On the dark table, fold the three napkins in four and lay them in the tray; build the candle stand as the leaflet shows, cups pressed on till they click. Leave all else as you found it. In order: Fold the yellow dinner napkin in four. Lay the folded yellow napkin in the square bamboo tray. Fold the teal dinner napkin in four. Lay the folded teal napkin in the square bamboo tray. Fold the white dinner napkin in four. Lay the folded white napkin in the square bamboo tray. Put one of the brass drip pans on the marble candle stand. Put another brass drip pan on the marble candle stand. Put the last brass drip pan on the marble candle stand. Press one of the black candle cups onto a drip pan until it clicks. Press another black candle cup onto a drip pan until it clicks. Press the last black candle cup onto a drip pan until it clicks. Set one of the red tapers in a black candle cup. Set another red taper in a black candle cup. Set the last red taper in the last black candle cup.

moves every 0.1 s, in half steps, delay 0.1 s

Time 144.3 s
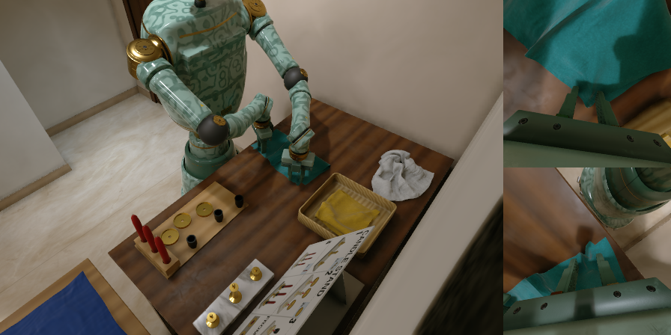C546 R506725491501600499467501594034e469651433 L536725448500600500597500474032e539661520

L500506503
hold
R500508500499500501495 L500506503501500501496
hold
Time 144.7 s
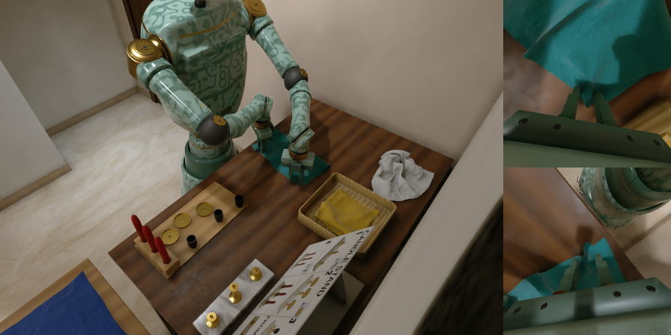C546 R506725491501600499467501594024e468651433 L536725448501600499597499474024e540661520

hold
hold
R499508499500502500496 L500506503501500501496
hold
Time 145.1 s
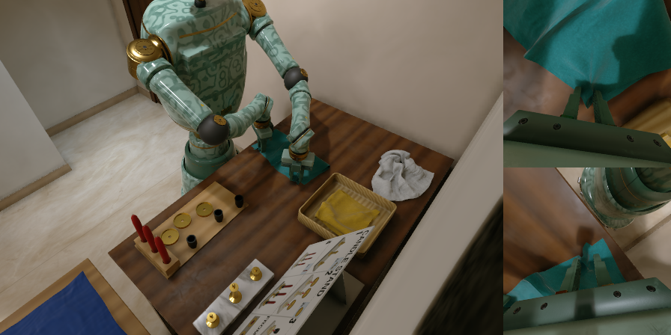C546 R506725492500600498467502594021e469651434 L536725448501600500597499474020e540661520

hold
R499508499500500500500
R499508499500500500495 L500506503501500501496
hold
hold
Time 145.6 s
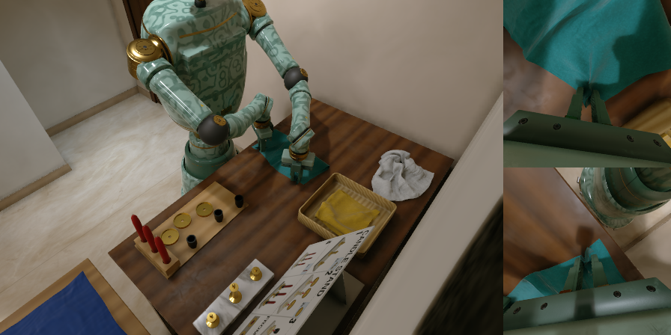C546 R506725492501600499467501594016e469651433 L536725448501600500597499474016e540661520

hold
R499508499500500500495 L500508503501500501495
hold
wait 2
R499508499500500500496 L500508503500498500497
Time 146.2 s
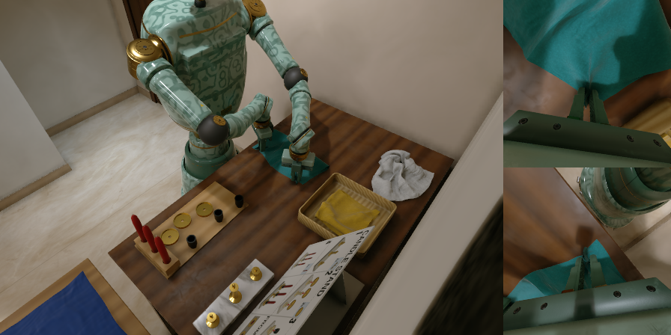C546 R506725492501600499467501594012e469651433 L536725448501600500597499474011e539661520

L500508503500498500506
L500508503501500501500
hold
R499508499499500501495 L500506503501500501495
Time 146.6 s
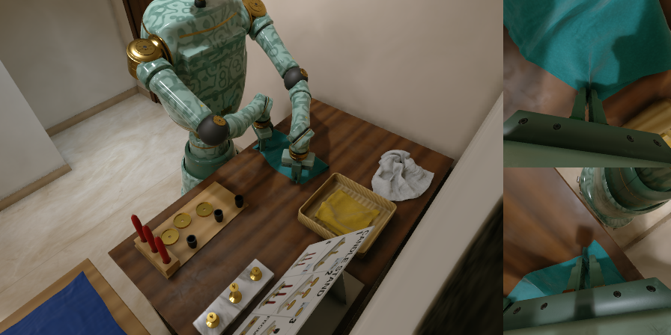C546 R506725492501600499467501594010e468651433 L536725448501600500597499475007e539661520

R499508499499500501495
hold
hold
hold
R499508499500500500490
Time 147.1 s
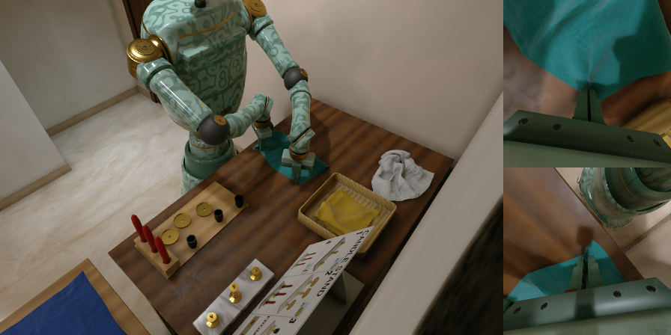C546 R506725492501600499467502594006e469651434 L536725448500600500597500475002e539661520

hold
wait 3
R500500497 L501500501
R500488497 L507490502
R500470497 L514470501
